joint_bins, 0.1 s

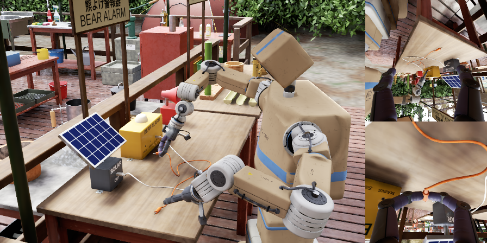R joints 108 43 -110 111 -62 -18 60, 494 -265 65, 48 6 -87, -11 99 1, 6, tips 0 -12 129, 0 11 130. L joints 75 75 -59 114 -60 31 -27, 377 252 161, 16 -76 -63, 98 21 0, 126, tips 0 75 146, 0 -74 147. Torso joints 415. Base. Camera 416 1303 811, -1 -93 -35, -100 2 -1

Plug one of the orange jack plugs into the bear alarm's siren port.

128 138 127 128 124 126 133 0 128 126 130 128 132 132 128 128 128 128 128 128 128 255 128 128 128 128 128 128 128 128 128 128
